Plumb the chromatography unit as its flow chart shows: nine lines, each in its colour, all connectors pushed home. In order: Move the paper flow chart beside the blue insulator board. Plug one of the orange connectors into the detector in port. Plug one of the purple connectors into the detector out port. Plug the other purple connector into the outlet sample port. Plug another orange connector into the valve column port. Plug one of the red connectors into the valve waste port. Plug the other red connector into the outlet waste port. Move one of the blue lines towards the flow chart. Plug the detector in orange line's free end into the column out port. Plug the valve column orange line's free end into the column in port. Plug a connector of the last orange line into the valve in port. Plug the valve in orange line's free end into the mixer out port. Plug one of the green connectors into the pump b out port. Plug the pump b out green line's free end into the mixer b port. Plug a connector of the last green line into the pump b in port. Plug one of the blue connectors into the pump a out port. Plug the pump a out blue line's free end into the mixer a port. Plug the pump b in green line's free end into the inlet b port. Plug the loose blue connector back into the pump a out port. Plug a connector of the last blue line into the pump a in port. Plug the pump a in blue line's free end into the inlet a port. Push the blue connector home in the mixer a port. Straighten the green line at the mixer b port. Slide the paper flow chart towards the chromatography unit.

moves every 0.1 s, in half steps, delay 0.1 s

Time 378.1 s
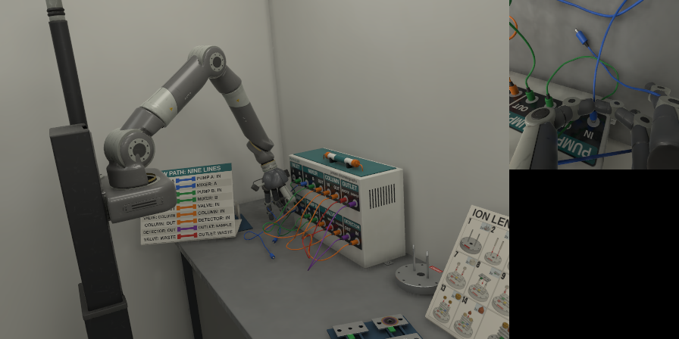C514 R515650675529594482456530585000t500489660i530595676m500509662r470583682e460504646

hold
hold
R494504531489492496500t500514490i500503499m500478485r500516493
R496502534t500521484m500469475
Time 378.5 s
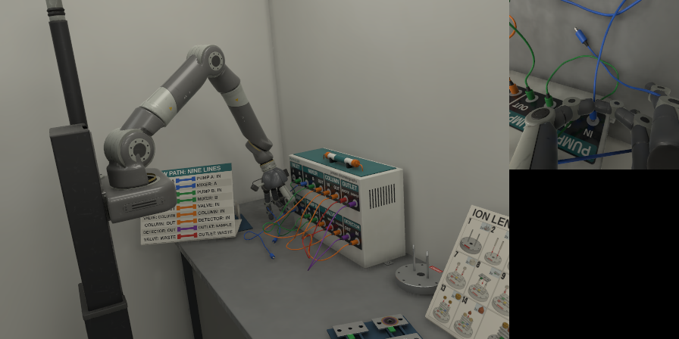C514 R515650675530594483456529585000t500489660i530595676m500509662r470582682e459503646

R501502537490492498500t500522483i500502499m500467473r500515493
R505504538490490500500i500499500m500467472r500513494
R509506536490490498500t500523482m500466471r500512494
R513506539
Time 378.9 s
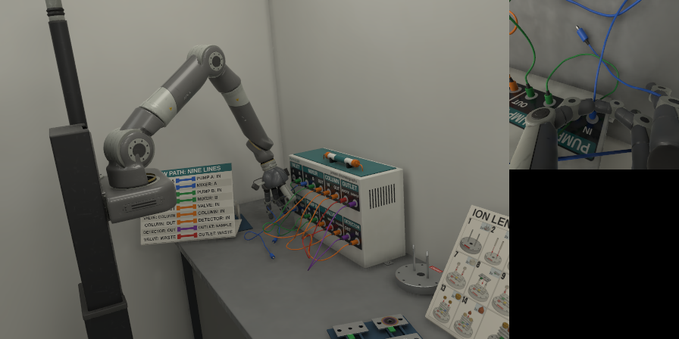C514 R516650675529594483454529584000t500489660i530596675m500509662r470583682e460503646

R514504541491492496500
R513506541i500499501m500465471r500513494
R513504539
R514504541
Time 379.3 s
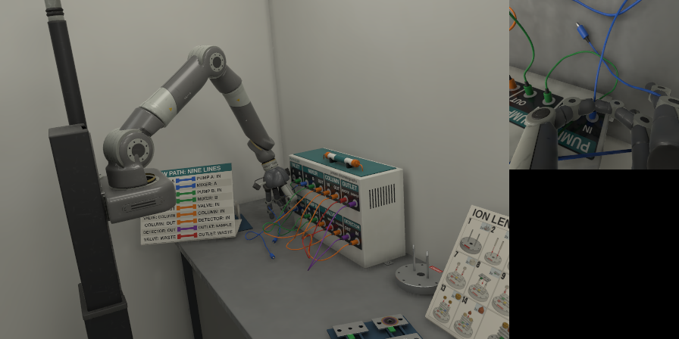C514 R516650676529594483453529583000t500490660i530596676m500509662r470581682e461504645

hold
hold
R510504531
R506502522
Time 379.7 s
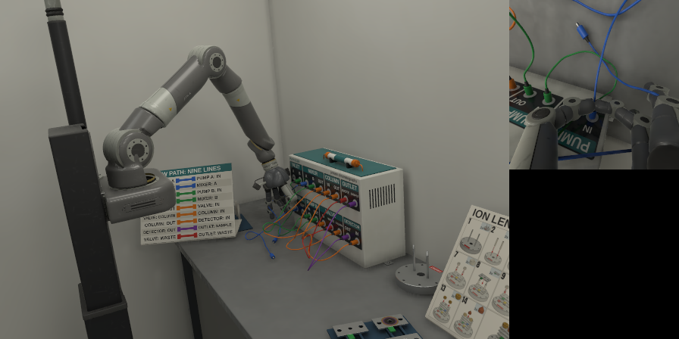C514 R516650676529594484453529583000t500490660i530594677m500509662r470581682e461504645

R502502513
R499502506e493508517
R495502505
R491502504
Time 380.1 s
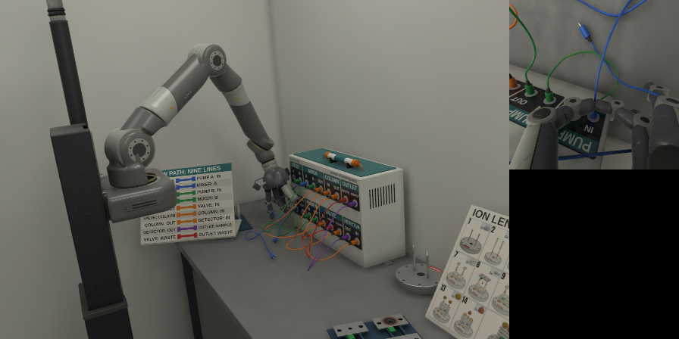C514 R517649675530594484451529582000t500491660i530594677m500510662r470582682e461502644

R487502504
R484502501
R479504502t500522482m500463470r500511495
R475502501m500464471
